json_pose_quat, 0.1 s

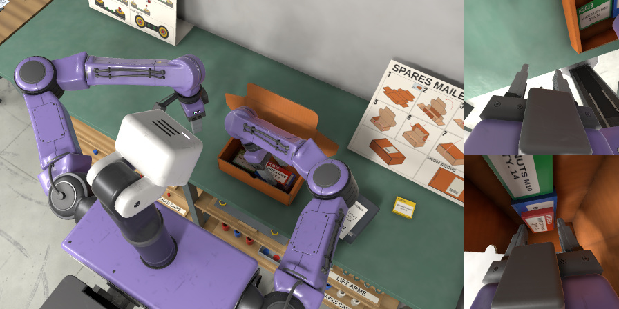R 472 -41 41, 0 -57 -82, 100 0 0, 60. L 435 216 163, 1 3 -100, -57 -82 -3, 50. Base. Camera -56 -247 1131, 41 28 -87, 52 -85 -3
{"right": {"position": [0.472, -0.041, 0.041], "rotation": [0.213, 0.674, 0.675, -0.212], "gripper": 0.060}, "left": {"position": [0.435, 0.216, 0.163], "rotation": [0.018, -0.955, 0.297, 0.002], "gripper": 0.050}, "base": [0.000, 0.000, 0.000]}

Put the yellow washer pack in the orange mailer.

{"right": {"position": [0.472, -0.041, 0.059], "rotation": [0.213, 0.674, 0.674, -0.212]}, "left": {"position": [0.435, 0.216, 0.164]}}
